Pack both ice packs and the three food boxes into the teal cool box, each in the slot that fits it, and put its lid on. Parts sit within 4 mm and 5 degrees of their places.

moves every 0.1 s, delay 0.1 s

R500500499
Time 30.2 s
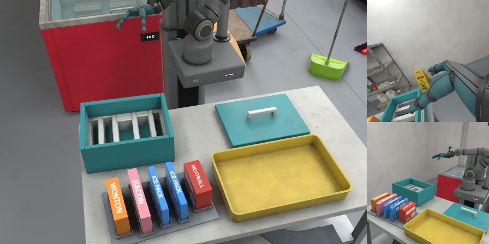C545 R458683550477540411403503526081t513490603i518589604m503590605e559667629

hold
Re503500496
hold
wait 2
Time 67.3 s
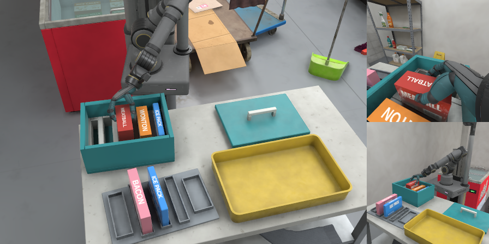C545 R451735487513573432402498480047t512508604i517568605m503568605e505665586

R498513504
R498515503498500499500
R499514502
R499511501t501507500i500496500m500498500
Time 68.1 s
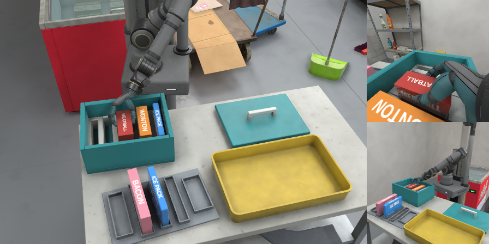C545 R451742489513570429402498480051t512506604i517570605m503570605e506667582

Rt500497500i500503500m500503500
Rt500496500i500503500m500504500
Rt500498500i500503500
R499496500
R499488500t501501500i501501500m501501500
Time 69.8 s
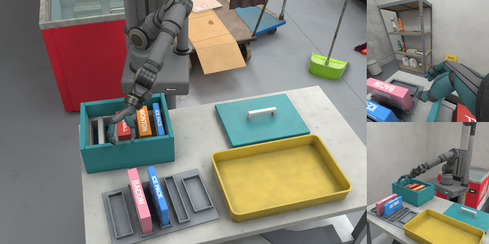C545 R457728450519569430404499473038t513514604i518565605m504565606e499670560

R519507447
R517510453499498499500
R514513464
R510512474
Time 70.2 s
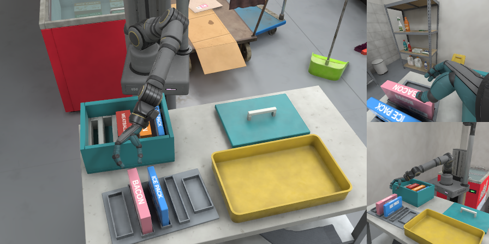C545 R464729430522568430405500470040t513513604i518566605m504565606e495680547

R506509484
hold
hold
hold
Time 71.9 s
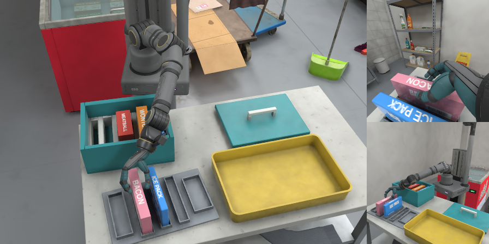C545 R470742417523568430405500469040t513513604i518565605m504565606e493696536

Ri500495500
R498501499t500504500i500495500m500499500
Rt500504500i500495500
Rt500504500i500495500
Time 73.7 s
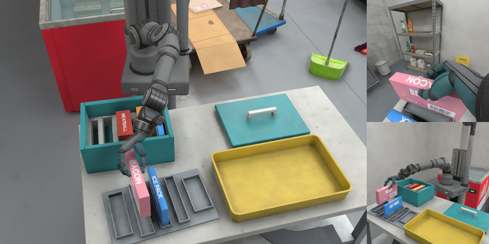C545 R468716420523567429405500470025t512520604i518558605m503559605e491682542

R475475550499503500500
R473489556498503500500t504513497
R472496558498503499500
R471500559499503499500
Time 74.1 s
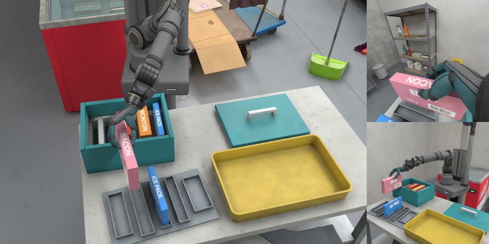C545 R461708435520566428404500472025t512520604i518558605m503559605e493671554

R470501559499503500500
R471501558499503500500
R472500558499503500500
R472500558499503500500
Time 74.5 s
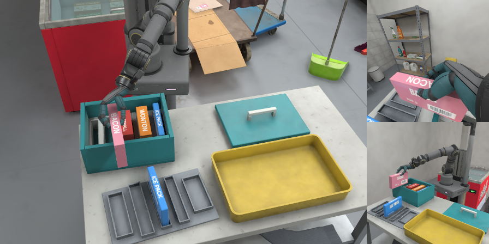C545 R451708456518564426403500476025t513520604i518558605m503559605e494661570

R472500557499503500500
R474500552499503499500
R477499545499503499500
R482499534
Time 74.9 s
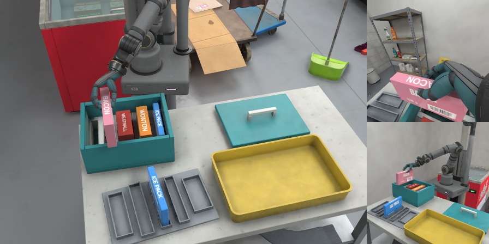C545 R441708476516563424402500479025t513520604i518558605m503559605e491656586

R488498523
R493498512
hold
R499498501
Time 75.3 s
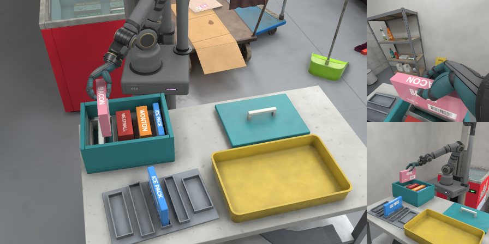C545 R436708486515563424402500481025t513520604i518558605m503559605e489655594

hold
hold
R498507500499501500500
R497517499498502499500
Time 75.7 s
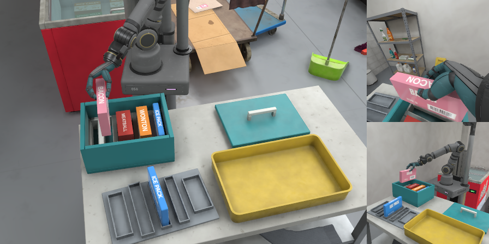C545 R436708487515563424402500481025t513520604i518558605m503559605e489655594

R497530499497502499500
R498536499
R498535500
R499528500499500499500
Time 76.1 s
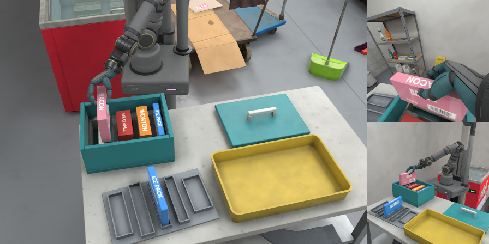C545 R435719486514560421402500483025t513520604i518558605m503559605e490656587

R499520500
R500514500
R500510500
R500509500e503503492
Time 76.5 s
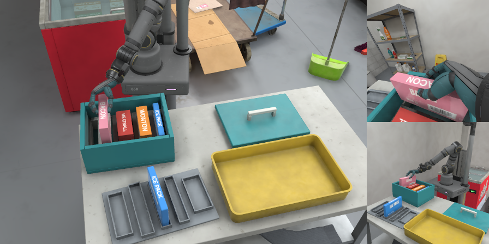C545 R435726486515559421402501483025t513520604i518558605m503559605e490656583

R499509501e503503493
R498509502e502502494
R498509503501500500500e500501495
R499509502e500501494
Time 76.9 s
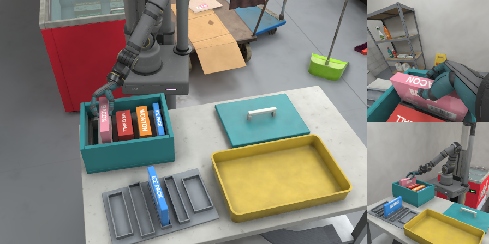C545 R435730487515559421402501483025t513520604i518558605m503559605e490657581

R499509500502500500500e500502493
R500509498503500501500e501502492
R500506498e501502494
hold
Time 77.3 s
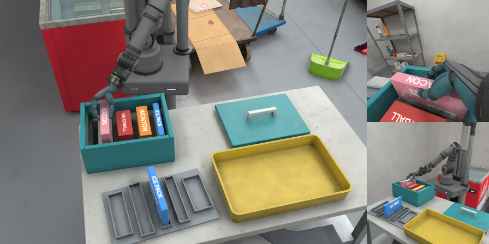C545 R435734487514562423402501483025t513520604i518558605m503559605e491658578

hold
hold
R499507498502500500500
R500515496504500500500
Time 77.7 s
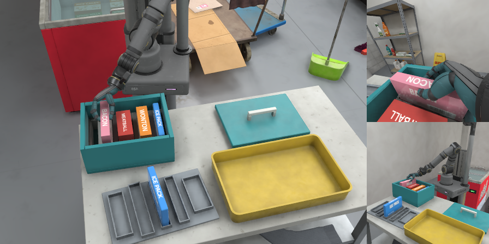C545 R435734487514562423402501483025t513520604i518558605m503559605e491658577

R500520496
R500519498t501510498i500493498m500498500
R499513500t500503499i500498499m500499500
R499507500t500499500i500501500m500501500
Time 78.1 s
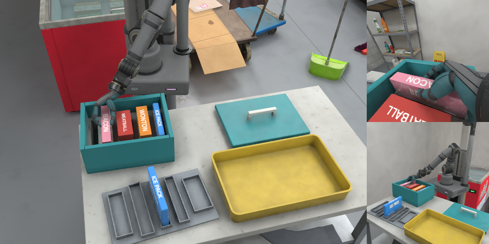C545 R435740486514565425402501483026t513520604i518558605m503559605e491659572

Rt501499500i500501500
Rt501499500i500502500m500502500
Rt500498500i500503500m500503500
Rt500497500i500503500
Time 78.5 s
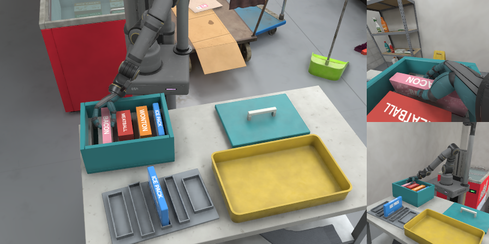C545 R435742486514565425402501483030t513518604i518560605m503560605e491660570

hold
R499498500i500502500
R499492500
R500484500
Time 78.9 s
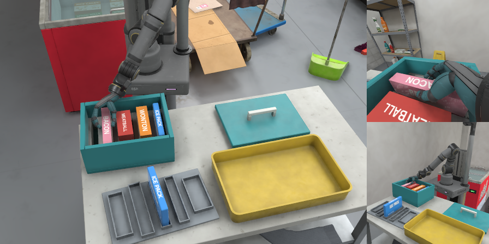C545 R435741486514565425402501483035t513515604i518563605m503563605e491660571

R500475500
R500469499
R499471499
R499478499m500501500
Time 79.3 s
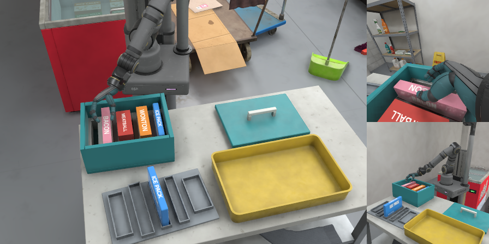C545 R435733486514565425402501483035t513515604i518563605m503563605e490658577

R499487500
hold
hold
hold
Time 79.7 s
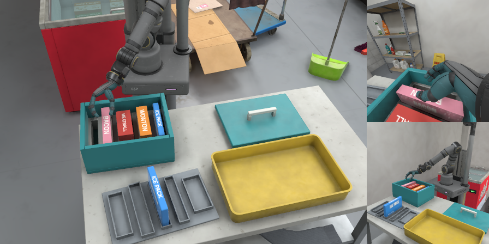C545 R435728486514565425402501483036t513515604i518563605m503563605e490657581

hold
hold
R499500498
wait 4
Rt500498501i499504501m500496498
Rt500490501i498512501m500484489
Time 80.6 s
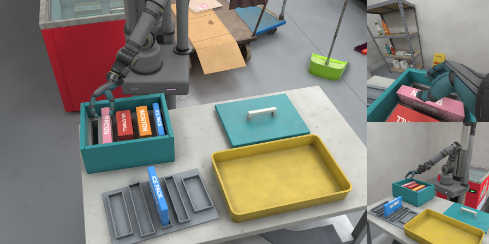C545 R435728485514565425402501483036t513515604i518564605m503563605e490657581

Rt500481500i496520500m501477476
Rt500478498i496520497m502479463
Rt500483498i497513497m502488473
Rm501496485
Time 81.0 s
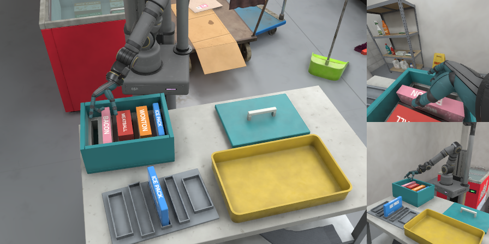C545 R435728485514565425402501483054t513495605i514585605m505538574e490657581

Rm500499494
Rm500500496
Rm500501497
hold
Ri500503499
hold
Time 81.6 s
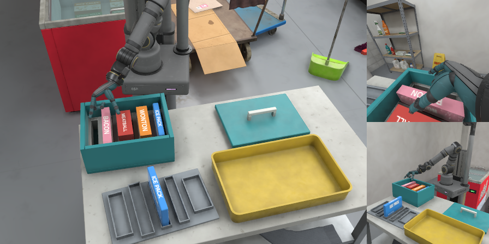C545 R435728485514565425402501483060t513489603i513586605m505537563e490657581

hold
hold
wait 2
R504501491501499500500t500509501i500495501
R508501481502499502500t500515501i500490501
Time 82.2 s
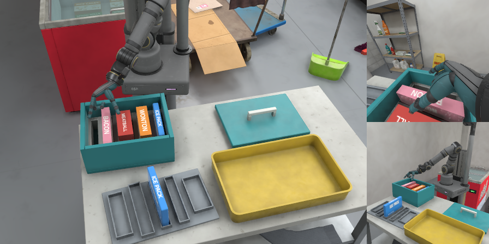C545 R435728485514565425402501483060t513490603i513588604m505537562e490657581

R515502468503498503500t500515501i500488501
R520502457504498504500t500513500i500491499
R525503448505497505500t500513500i500491499
R528504443505497506500t500507500i500490500
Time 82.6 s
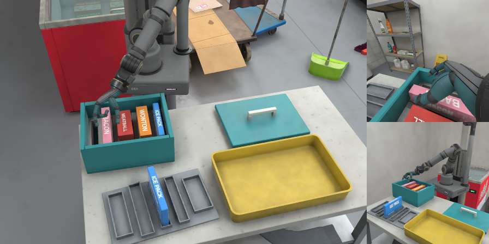C545 R441729473513568428402498480036t513507604i513574605m505537562e495661574

R532504442505497506500t500505500i500489500
R536503444505497506500i500495500
R540502447506496506500t500502500i500496500
R544502450506496507500t500503500e510535473
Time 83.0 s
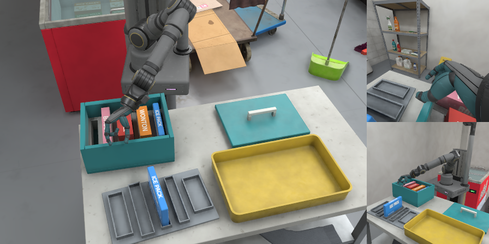C545 R455731450509575435403491476024t513514604i513563605m505537562e504676558

R548501454506496507500i500496500
R550500457505497507500t500501500i500499500
R548501462504497506500t500501500
R543502467504497505500
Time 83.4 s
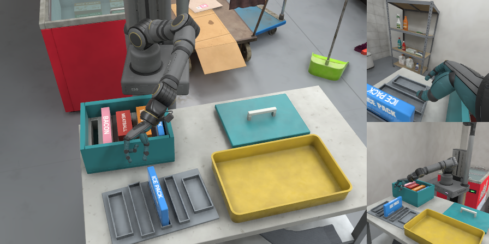C545 R470731436505580440405485472021t513516605i513561605m505537562e505686551

R532504476
R522505484501498501500
R512504491
hold
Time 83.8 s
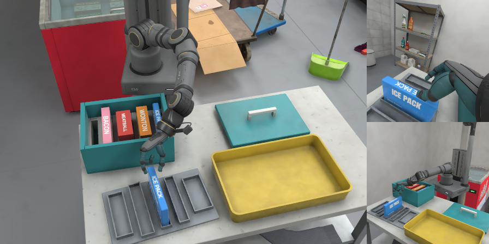C545 R481734428504582443406483469020t513516605i513561605m505537563e503696543

hold
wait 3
R498498501
hold
hold
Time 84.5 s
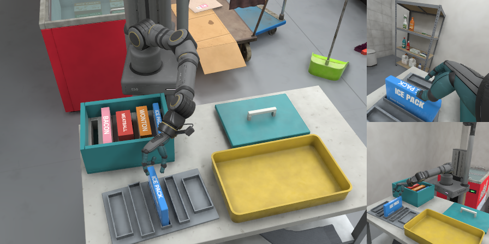C545 R482733428504582443407483469020t513516605i513561605m505537562e503696543

hold
R501505494
R503512488
R503520484
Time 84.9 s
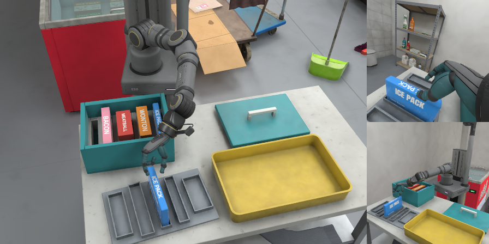C545 R482734427504582443407483469020t513516605i513561605m505537562e503696543

R504524483500499500500
R503523487
R502519491t500503500i500497500
R500511495t500505500i500495500
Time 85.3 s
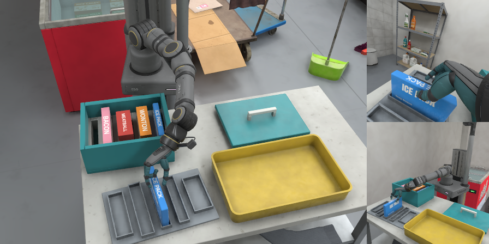C545 R483743421504582443407483468020t513517605i513561605m505537562e497706536

Rt500505500i500495500
Rt500505500i500495500
Rt500505500i500495500
Rt500504500i500494500
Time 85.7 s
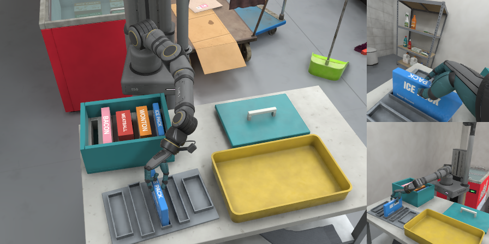C545 R483744420504582443407483468011t513522605i513555606m505537562e496707535

Rt500501499i500497499
Rt500506498i501493497m500500499
Rt501512497i502488496m500500497
Rt501514496i502487496
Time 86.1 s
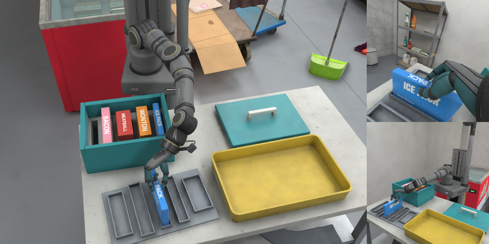C545 R483745420505582443407483468010t513523604i513553605m505537562e496707535

Rm500500497
Rm500500497
R499498500
R499491500m500500497
R499481500
R499467501
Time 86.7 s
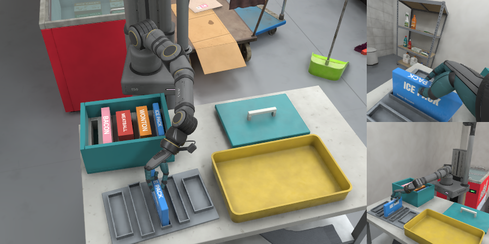C545 R483743420505582443407483468009t513524604i513553605m505537557e496706535

R498455502m500500498
R497445504
R495440508
R490441517499501500500m500501498
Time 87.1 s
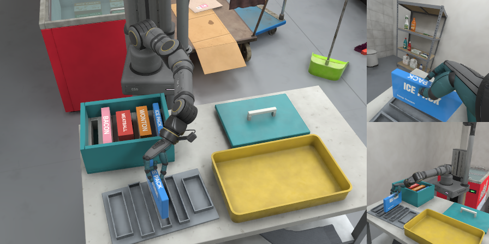C545 R483727421505582443407483468009t512524604i513553605m506537554e494698536

R483447527499502500500e514458527
R476460538498503500500e521455539
R471474546
R467487551499503500500
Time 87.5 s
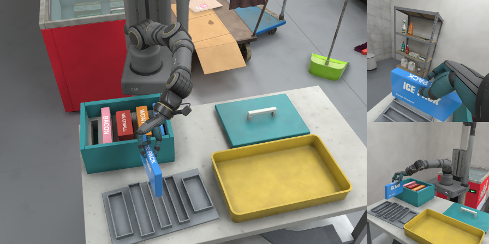C545 R478711429504581442406483470010t512524604i513553605m506538553e499687544

R464494553499503500500
R462499552499504500500
R460500551499504500500
R457500548499504500500
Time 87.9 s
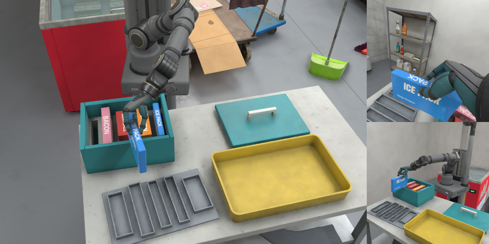C545 R466708447502580440405482473010t512524604i513553605m506538553e504674561

R455499546499504500500t503513497
R453499543499504499500
R451499540499503499500
R449499538499503500500
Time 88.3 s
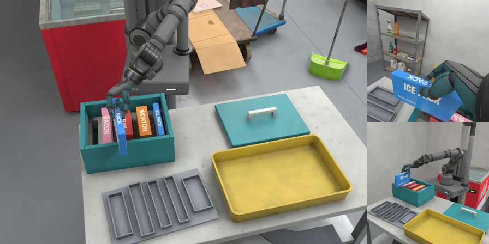C545 R448708466500579439404483478010t512523604i513553605m506538553e502665575

R449499536499503500500
R454499533499503500500
R460499528499503500500
R470499521499502500500
